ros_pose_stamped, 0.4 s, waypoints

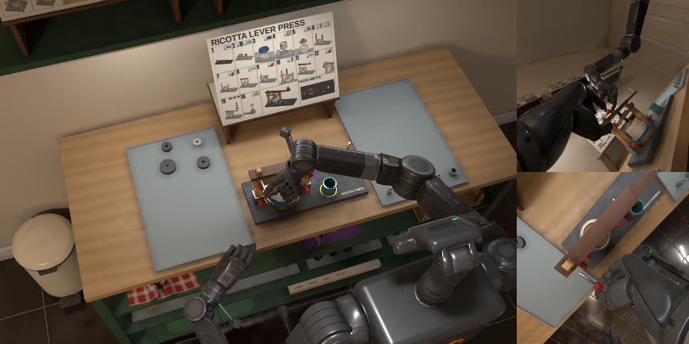R 498 169 204, 2 77 -64, 8 -64 -76, 2, tips 16 35 124, 16 59 125, 6 45 63, -10 43 56, -22 42 51. L 360 282 167, 67 -65 -36, 2 50 -87, 16, tips 15 -25 124, 15 -69 126, 7 -44 74, -10 -40 66, -22 -39 59. Base. Camera -263 500 1708, 48 -19 -86, -35 -94 1
right_pose: {position: {x: 0.4981, y: 0.1689, z: 0.2039}, orientation: {x: -0.905, y: -0.031, z: -0.027, w: 0.423}}
right_gripper: {position: 0.0017}
right_thumb: {thumb_x: 0.0159, thumb_y: 0.0354, thumb_z: 0.1236}
right_index: {index_x: 0.0160, index_y: 0.0589, index_z: 0.1248}
right_middle: {middle_x: 0.0064, middle_y: 0.0453, middle_z: 0.0627}
right_ring: {ring_x: -0.0101, ring_y: 0.0426, ring_z: 0.0559}
right_little: {little_x: -0.0220, little_y: 0.0422, little_z: 0.0506}
left_pose: {position: {x: 0.3597, y: 0.2821, z: 0.1668}, orientation: {x: -0.170, y: 0.806, z: -0.472, w: 0.315}}
left_gripper: {position: 0.0157}
left_thumb: {thumb_x: 0.0146, thumb_y: -0.0254, thumb_z: 0.1242}
left_index: {index_x: 0.0152, index_y: -0.0686, index_z: 0.1257}
left_middle: {middle_x: 0.0066, middle_y: -0.0437, middle_z: 0.0742}
left_ring: {ring_x: -0.0099, ring_y: -0.0404, ring_z: 0.0658}
left_little: {little_x: -0.0216, little_y: -0.0389, little_z: 0.0594}
base: {forward: 0.0000, left: 0.0000, turn_left: 0.000}

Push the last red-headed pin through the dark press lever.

right_pose: {position: {x: 0.5020, y: 0.1692, z: 0.2054}, orientation: {x: -0.905, y: -0.014, z: -0.021, w: 0.425}}
right_gripper: {position: 0.0000}
right_thumb: {thumb_x: 0.0184, thumb_y: 0.0582, thumb_z: 0.1141}
right_index: {index_x: 0.0198, index_y: 0.0377, index_z: 0.1157}
right_middle: {middle_x: 0.0064, middle_y: 0.0446, middle_z: 0.0633}
right_ring: {ring_x: -0.0102, ring_y: 0.0428, ring_z: 0.0557}
right_little: {little_x: -0.0216, little_y: 0.0422, little_z: 0.0505}
left_pose: {position: {x: 0.3599, y: 0.2819, z: 0.1667}, orientation: {x: -0.170, y: 0.806, z: -0.471, w: 0.316}}
left_gripper: {position: 0.0154}
left_thumb: {thumb_x: 0.0147, thumb_y: -0.0250, thumb_z: 0.1243}
left_index: {index_x: 0.0145, index_y: -0.0689, index_z: 0.1254}
left_middle: {middle_x: 0.0061, middle_y: -0.0434, middle_z: 0.0740}
left_ring: {ring_x: -0.0099, ring_y: -0.0405, ring_z: 0.0653}
left_little: {little_x: -0.0214, little_y: -0.0388, little_z: 0.0594}
